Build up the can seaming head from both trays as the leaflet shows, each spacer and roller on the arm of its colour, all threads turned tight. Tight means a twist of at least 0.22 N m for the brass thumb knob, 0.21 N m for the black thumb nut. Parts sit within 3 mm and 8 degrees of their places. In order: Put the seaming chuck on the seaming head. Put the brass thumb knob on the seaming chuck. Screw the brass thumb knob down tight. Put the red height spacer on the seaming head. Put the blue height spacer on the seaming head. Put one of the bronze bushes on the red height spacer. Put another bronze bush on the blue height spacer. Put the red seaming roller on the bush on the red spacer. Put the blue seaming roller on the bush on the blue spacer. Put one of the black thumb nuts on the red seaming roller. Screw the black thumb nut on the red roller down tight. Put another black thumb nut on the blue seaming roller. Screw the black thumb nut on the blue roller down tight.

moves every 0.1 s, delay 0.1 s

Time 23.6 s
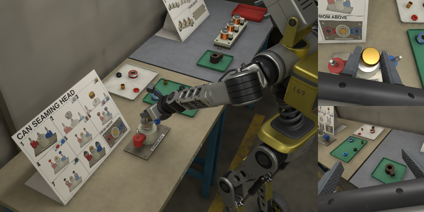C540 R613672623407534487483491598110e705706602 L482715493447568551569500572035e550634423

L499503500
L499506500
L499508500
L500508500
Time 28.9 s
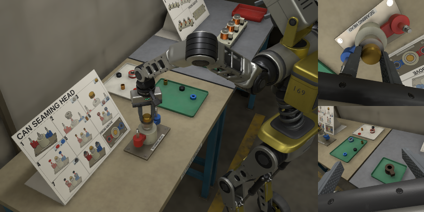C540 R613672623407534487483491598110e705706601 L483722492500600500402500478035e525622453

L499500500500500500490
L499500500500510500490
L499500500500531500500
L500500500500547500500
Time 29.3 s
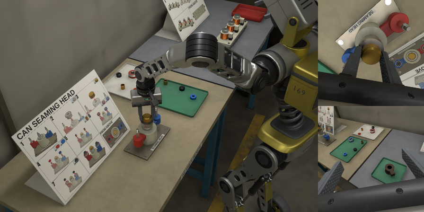C540 R613672624407534487483491598110e705706601 L483722492500600500400500499035e524624451

L499500499500552500500
L499500499499553500500
L499500500499553500500
L499500500500553500500
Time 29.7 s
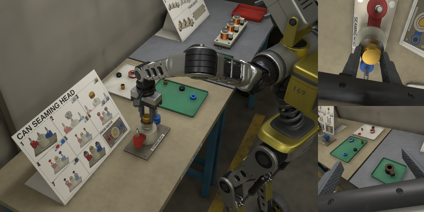C540 R613672623407534487483491598110e705706601 L483722492500600500429500570035e524631445

L499500500500553500500
L499500500500553500500
L499500500500553500500
L499500500500552500500
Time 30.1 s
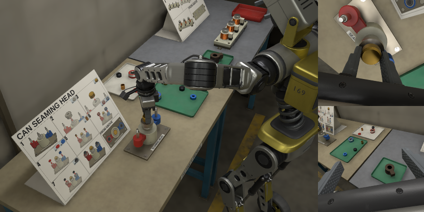C540 R613672623407534487483491598110e705706601 L483722492500600500491500600035e523635441

L499500500500552500500
L499500501500553501500
L499500501500553501500
L499500501500553500500
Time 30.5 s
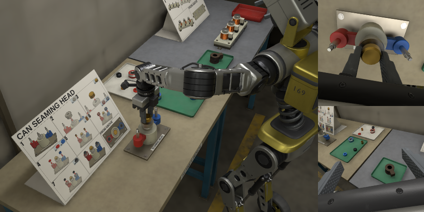C540 R613672623407534487483491598110e705706601 L483722491500600500572500570035e523641437

L499500501500553500500
L499501501500553500500
L500501501501553500500
L500501501501553500500
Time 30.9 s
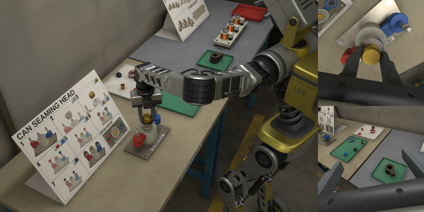C540 R613672623407534487483491598110e705706601 L483722491500600500600500498035e523645436

L500501501500553500500
L500501501500553500500
L500501501500552500500
L501501501500552500500
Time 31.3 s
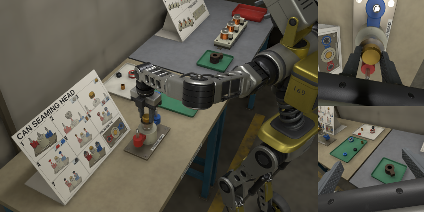C540 R613672623407534487483491598110e705706601 L483722491500600500568500427035e522647435

L501501501500553500500
L501501501500553500500
L501501501500553500500
L501501501500543500500
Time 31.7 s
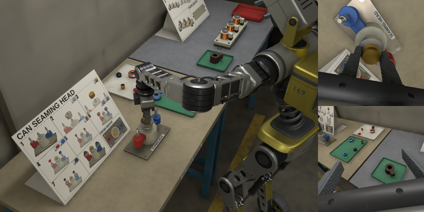C540 R613672623407534487483491598110e705706601 L483722492500600500496500400035e522649434

L501501501500522499500
hold
L501501500500501500500
hold
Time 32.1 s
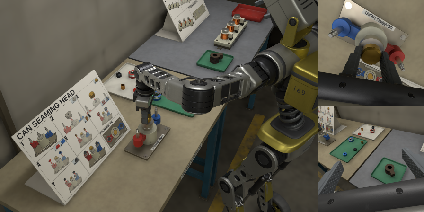C540 R613672623407534487483491598110e705706601 L483722492500600500476500403035e522649434

hold
L501501500500499500510
L501501500500499500509
L500500500
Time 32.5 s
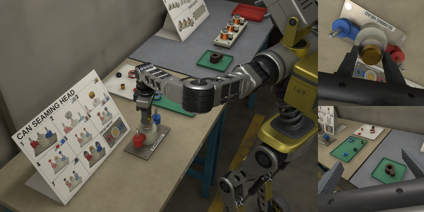C540 R613672623407534487483491598110e705706601 L483723492500600500476500403044e522649434

L500499500500500500500
L500499500500490500500
L500500500500469500500
L500500500500453500500
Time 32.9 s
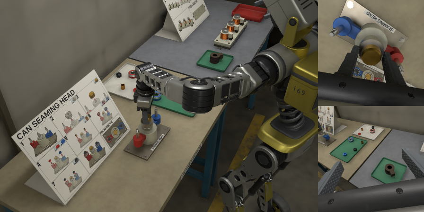C540 R613672623407534487483491598110e705706601 L483723492500600500497500400044e522649434

L499500500500447500500
L500500500500446500500
L500500500501447500500
L500500500501447500500
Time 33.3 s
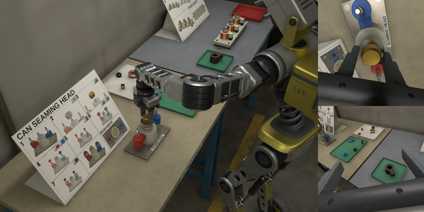C540 R613672623407534487483491598110e705705601 L483723492500600500570500428044e522647435

L500500500500446500500
L500499500500446500500
L500499500500447500500
L500500500500447500500
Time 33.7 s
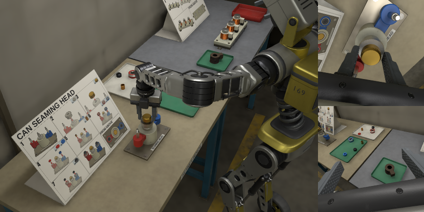C540 R613672623407534487483491598110e705705601 L483722492500600500600500501044e523644436

L500500500500447500500
L500500500500446500500
L500500500501446500500
L500500500500447500500
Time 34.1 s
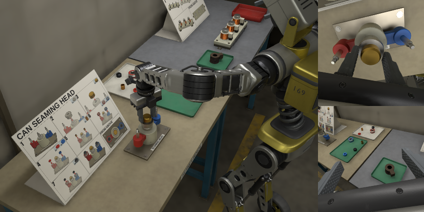C540 R613672623407534487483491598110e705706601 L483723492500600500569500573044e523641437

L500499500500447500500
L500500500500447500500
L500500500500447500500
L500500500500446500500
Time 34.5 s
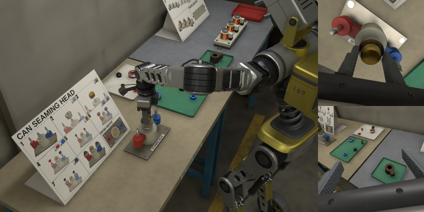C540 R613672623407534487483491598110e705706601 L483722492500600500496500600044e523637440

L499499500500446500500
L500499500500447500500
L500500500500447500500
L500500500500447500500
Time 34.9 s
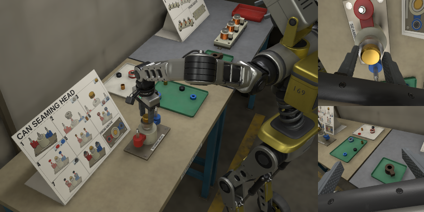C540 R613672623407534487483491598110e705706601 L483722492500600500425500566044e524631444

L499500500501446500500
L499499500501446500500
L500499500500447500500
L500500500500457500500
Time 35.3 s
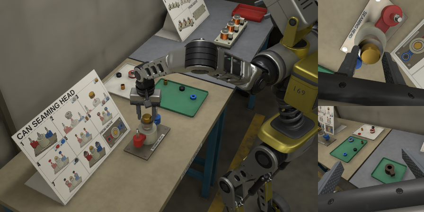C540 R613672623407534487483491598110e705706601 L483722492500600500400500491044e524624451

L500500500500478500500
hold
L500500500
L500500500500500500460
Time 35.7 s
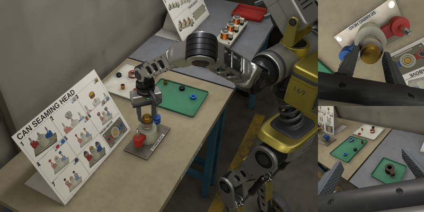C540 R613672623407534487483491598110e705706601 L483722492500600500404500472044e525622453

L500500500500500500460
L499500500500500500490
L499500500500501500490
L499500500500511500490
L499500500500532500500
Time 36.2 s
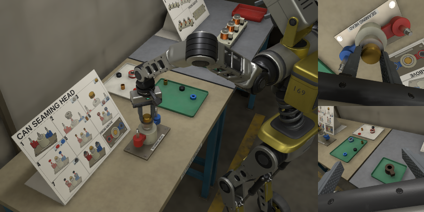C540 R613672623407534487483491598110e705706601 L483722492500600500403500474035e525623453

L499500500500549500500
L499500500500555500500
L499501500500555500500
L499501500500555500500
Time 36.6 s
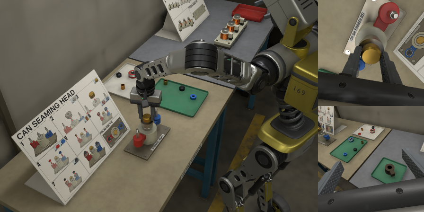C540 R613672623407534487483491598110e705706601 L483722492500600500410500543035e524629446

L499501500500556500500
L499501500500556500500
L499501500500556500500
L499501500500556500500
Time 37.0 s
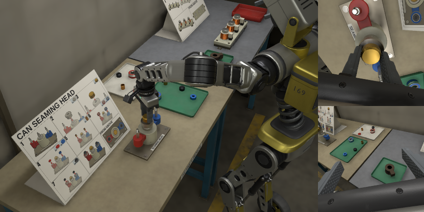C540 R613672623407534487483491598110e705706601 L483722492500600500470500595035e523636441

L499501500500555501500
L499501500500555501500
L499501501500556500500
L499501501500556500500
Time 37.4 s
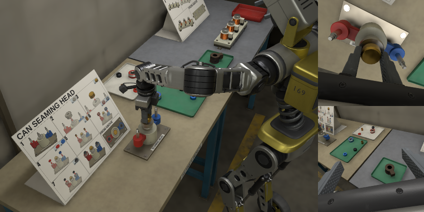C540 R613672623407534487483491598110e705706601 L483722492500600500550500587035e523641438

L500501501500555500500
L500501501500555500500
L500501501500556500500
L500501501501556500500
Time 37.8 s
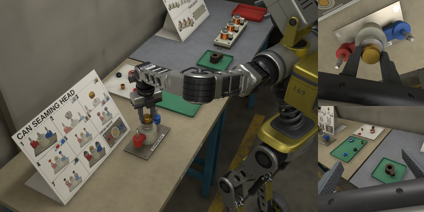C540 R613672623407534487483491598110e705706601 L483722491500600500598500522035e522644436

L500501501501556500500
L500501501500556500500
L500501501500555500500
L500501501500555500500
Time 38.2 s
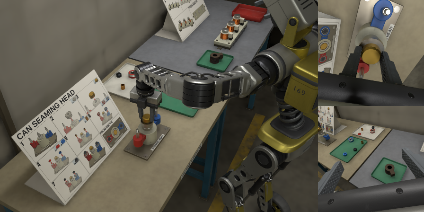C540 R613672623407534487483491598110e705706601 L483722491500600500582500442035e522647435

L500501501500555500500
L500501501500555500500
L501501501500555500500
L501501501500555500500
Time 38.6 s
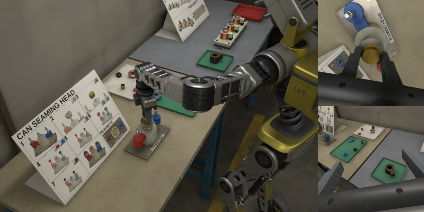C540 R613672623407534487483491598110e705706601 L483722492500600500513500401035e522649434

L501501501500555500500
L501501500500555500500
L501501500500545500500
L501501500500523500500
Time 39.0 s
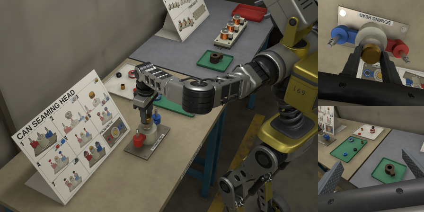C540 R613672623407534487483491598110e705706601 L483722492500600500437500422035e522650433

hold
hold
L500501500500500499510
L500501500500500499509
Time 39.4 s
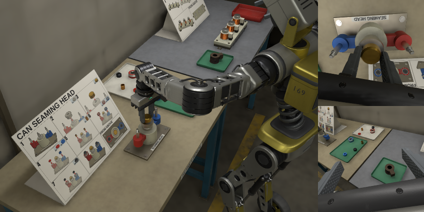C540 R613672623407534487483491598110e705706601 L483722492500600500428500430035e522650433

L500501500500500500500
L500500500
L500500500500497500500
L500500500500479500500
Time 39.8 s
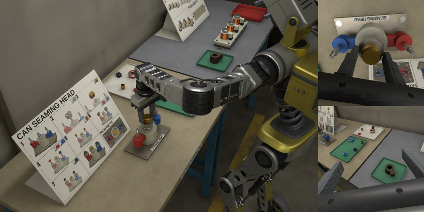C540 R613672623407534487483491598110e705706601 L483723492500600500429500430044e522651433

L500500500500458500500
L500499500500448500500
L500500500500446500500
L500500500500445500500
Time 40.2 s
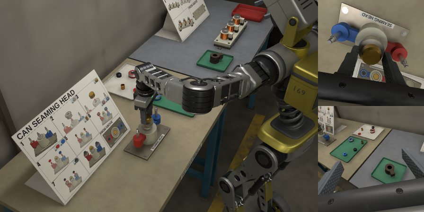C540 R613672623407534487483491598110e705705601 L483722492500600500482500402044e522649434

L500500500500445500500
L500500500500445500500
L500500500500445500500
L500500500500445500500
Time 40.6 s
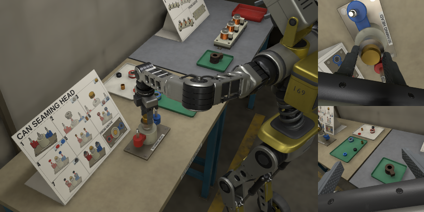C540 R613672623407534487483491598110e705705601 L483723492500600500561500420044e522647435

L500500500500445500500
L500500500500445500500
L499499500500445500500
L499499500500445500500
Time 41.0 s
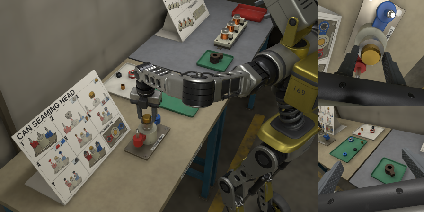C540 R613672623407534487483491598110e705705601 L483723492500600500600500491044e522644436

L500500500500445500500
L501501500500445500500
L500500501500446501500
L500500500500446500500
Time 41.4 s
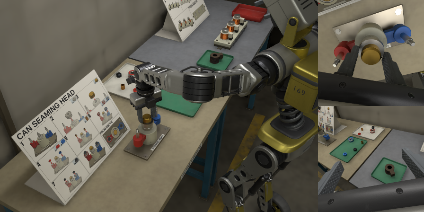C540 R613672623407534487483491598110e705706601 L483723492500600500574500567044e523641438

L500500500500445500500
L500500500500445500500
L500500500500445500500
L500499500500445500500
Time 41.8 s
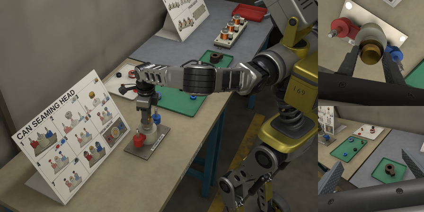C540 R613672623407534487483491598110e705706601 L483723492500600500501500600044e523637440

L499499500500445500500
L500500500500445500500
L500500500500445500500
L500500500500446500500
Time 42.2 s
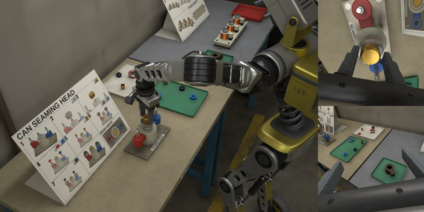C540 R613672623407534487483491598110e705706601 L483723492500600500427500568044e523631445

L500500500500446500500e502487511
L500500500500445500500
L500500500500448500500
L500500500500466500500
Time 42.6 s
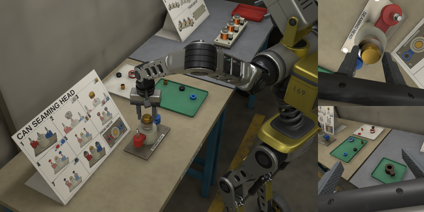C540 R613672623407534487483491598110e705706601 L483723492500600500400500493044e524625451

L500500500500487500500
L500500499
L500500499500500500460
L500500500500500500460
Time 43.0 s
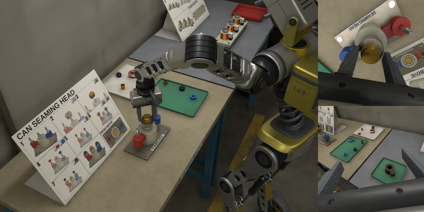C540 R613672623407534487483491598110e705705601 L483723492500600500404500473044e524623452

L499500500500501501465
hold
L499500500500503500500
L499500500500520500500
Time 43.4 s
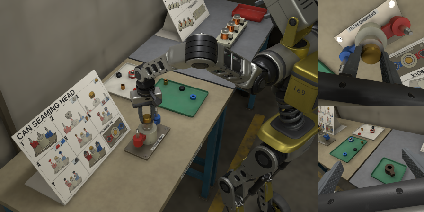C540 R613672623407534487483491598110e705706601 L483723492500600500404500474035e524624452

L499500500500542500500
L500500500500553500500
L500500500500555500500
L499500500500555500500
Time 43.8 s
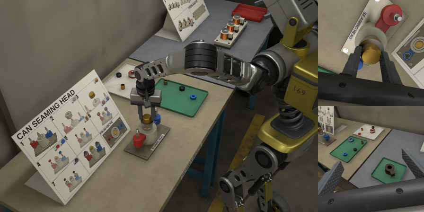C540 R613672623407534487483491598110e705706601 L483723492500600500406500534035e524629446

L499500500500555500500
L499500500500555500500
L499500500500555500500
L499500500500555500500
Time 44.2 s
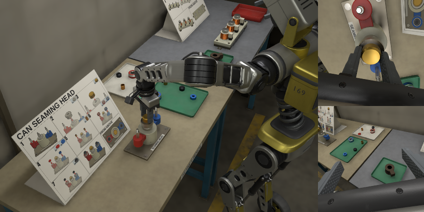C540 R613672623407534487483491598110e705706601 L483723492500600500462500592035e523636441

L499500500500555500500
L499500500500555500500
L500500501500555500500
L500500501500555501500
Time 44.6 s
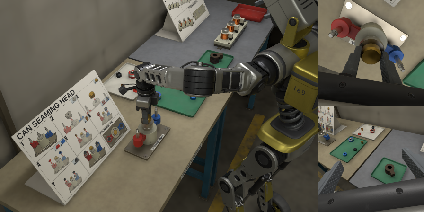C540 R613672623407534487483491598110e705706601 L483723492501600500542500591035e523641438

L500501501501555500500
L500501501500555500500
L500501501500555500500
L500501501501555500500
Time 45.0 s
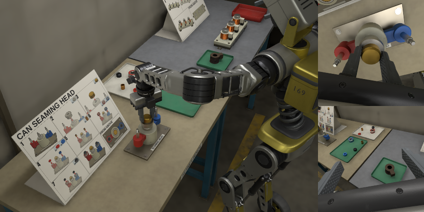C540 R613672623407534487483491598110e705706601 L483723492500600499595500530035e522644436

L500501501501555500500
L500501501500555500500
L500501501500555500500
L500501501500555500500
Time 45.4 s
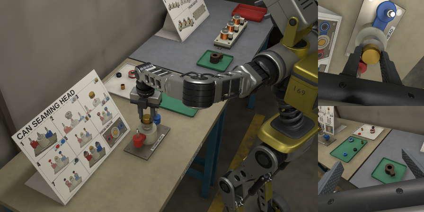C540 R613672623407534487483491598110e705706601 L483723492500600500587500451035e522647435

L500501501500555500500
L500501501500555500500
L500501501500555500500
L500501501500555500500
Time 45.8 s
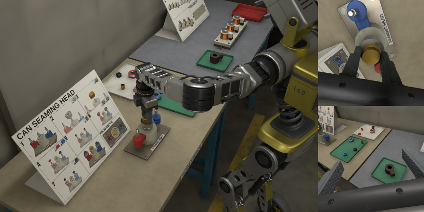C540 R613672623407534487483491598110e705706601 L483723492500600500523500403035e522649434

L500501501500555500500
L500501501500556500500
L500501500500553500500
L500501500500534500500
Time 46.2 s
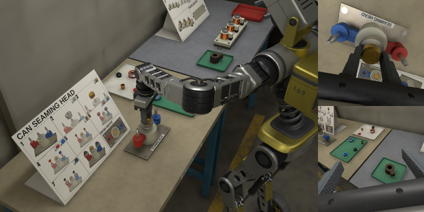C540 R613672623407534487483491598110e705706601 L483723492500600500452500412035e522650434

L500501500500513500500
hold
hold
L500501500500500500510
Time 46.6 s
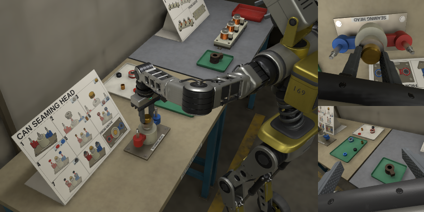C540 R613672623407534487483491598110e705706601 L483723492500600500428500431035e522651433

L500501500500500500509
hold
hold
L500500500500497500500
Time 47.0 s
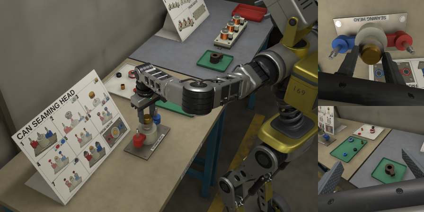C540 R613672623407534487483491598110e705706601 L483723492500600500427500431044e522651433

L500499500500479500500
L500499500500458500500
L500500500500447500500
L500500501500445500500
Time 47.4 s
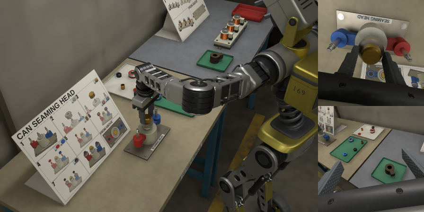C540 R613672623407534487483491598110e705706601 L483723492500600500462500408044e522650434

L500500500500445500500
L500500500500445500500
L500500500500445500500
L500500500500445500500
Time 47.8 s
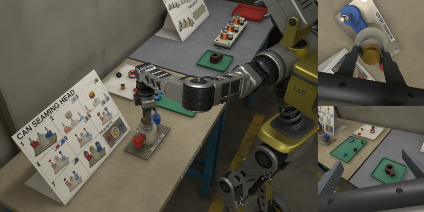C540 R613672623407534487483491598110e705706601 L483723492500600500542500409044e522648435

L500500500500445500500
L500500500500445500500
L500500500500445500500
L500500500500445500500
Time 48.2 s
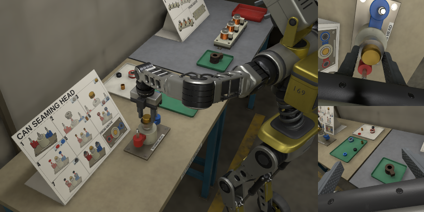C540 R613672623407534487483491598110e705706601 L483723492500600499595500470044e522646436

L500500500500445500500
L500500500500445500500
L500500500500445500500
L500499500500445501500
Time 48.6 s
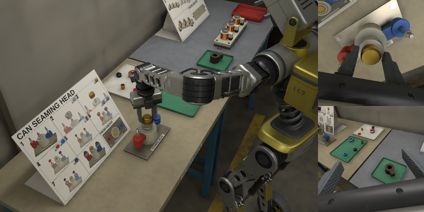C540 R613672623407534487483491598110e705706601 L483723492501600500591500541044e522643437

L500499500500445501500
L500500500500445500500e501494503
L500500500500445500500
L499500500500445500500
